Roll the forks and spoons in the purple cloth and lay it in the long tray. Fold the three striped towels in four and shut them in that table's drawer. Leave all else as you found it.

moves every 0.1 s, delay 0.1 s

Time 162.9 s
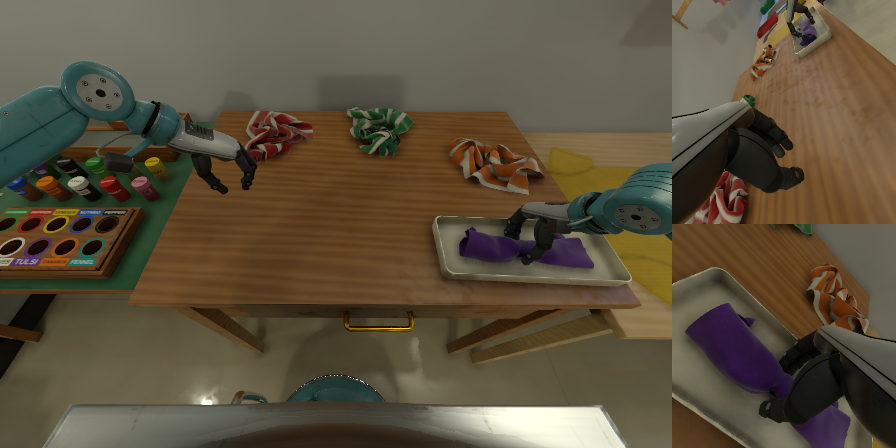C555 R596609310499597476505524597051t515513624i521578625m504580625e635547237 L450588333500600500406500465027t515474625i521432625m504433625e383549272 E500555

R500501499502500500500
Ri500504500
R501501500501500500500i500501501
R500500500501500500500i500500501
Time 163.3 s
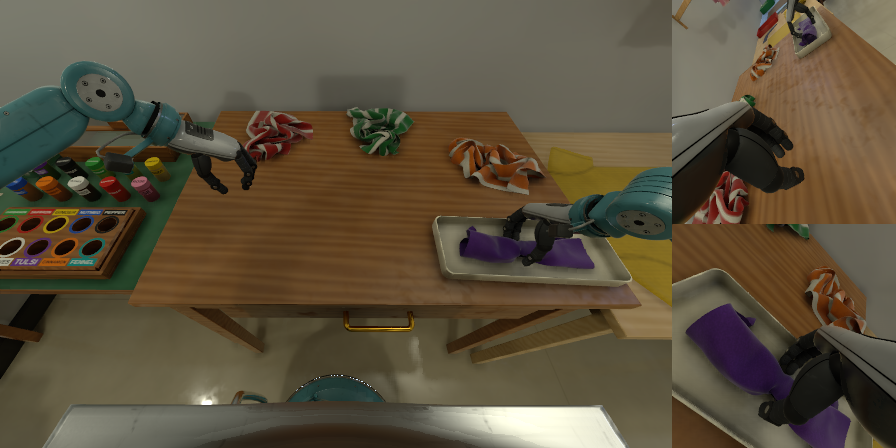C555 R596609310499598479505521598055t515513624i521585624m504580625e636545236 L450588333500600500406500465027t515474625i521432625m504433625e383549272 E500555

R500500500502500499500i500499501
Ri500498501
R500500499502500500500i500498501
Ri500497500
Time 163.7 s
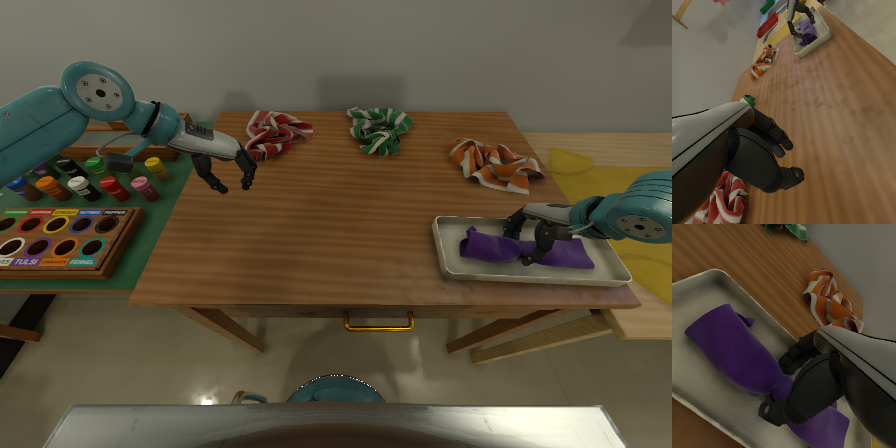C555 R596609310499598481505519598054t515513624i521584625m504580625e636544235 L450588333500600500406500465027t515474625i521432625m504433625e383549272 E500555

R500499500501500500500i500497500
hold
hold
hold
R500494499501500500500
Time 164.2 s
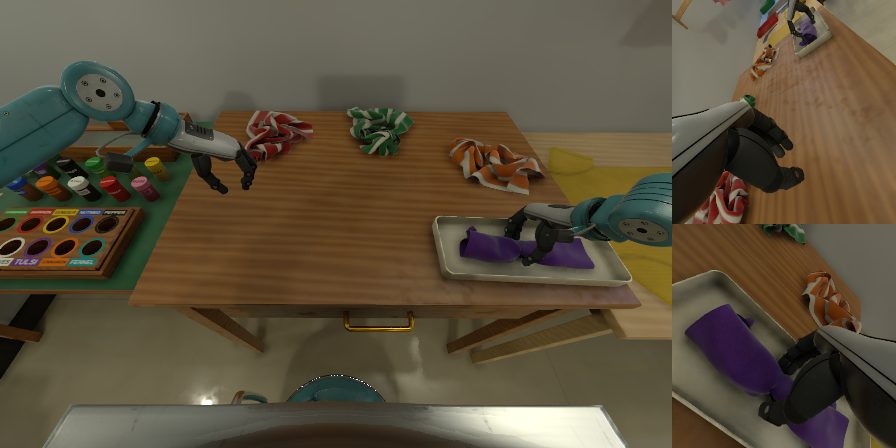C555 R596609310499598483505517598052t515513624i521581626m504580625e636543235 L450588333500600500406500465027t515474625i521432625m504433625e383549272 E500555

R500486499503500500500
R500478499505500500500
R500474499506499500500
R499474501506497500500
